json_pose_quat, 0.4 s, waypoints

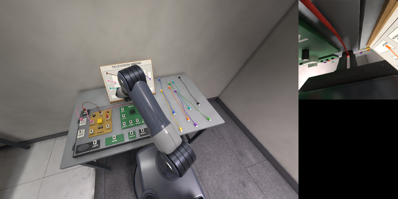R 538 30 55, 0 -77 -64, 100 0 0, 11. Base. Head -15 51. Camera 15 135 722, 61 -16 -78, -26 -97 0
{"arm": {"position": [0.538, 0.030, 0.055], "rotation": [0.302, 0.639, 0.640, -0.301], "gripper": 0.011}, "base": [0.000, 0.000, 0.000], "head": [-0.262, 0.889]}

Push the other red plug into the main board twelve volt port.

{"arm": {"position": [0.532, 0.047, 0.128], "rotation": [0.226, 0.571, 0.771, -0.171], "gripper": 0.000}, "head": [-0.261, 0.888]}
